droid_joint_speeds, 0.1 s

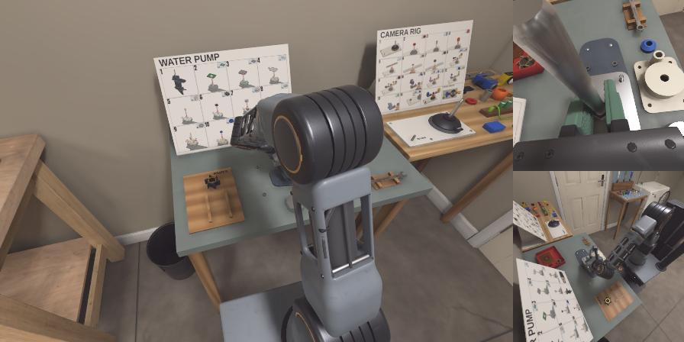R joints -8 22 112 -63 74 -48, 476 -106 105, 1 -87 -50, -100 -1 0, 17. Torso joints 424. Base. Head -14 49. Camera 15 147 590, 64 -16 -75, -25 -97 0

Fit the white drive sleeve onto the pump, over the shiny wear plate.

[0.00, 0.01, 0.00, 0.00, 0.00, 0.01, 1.00, -0.001, 0.000, 0.000, 0.00, 0.00, 0.00]
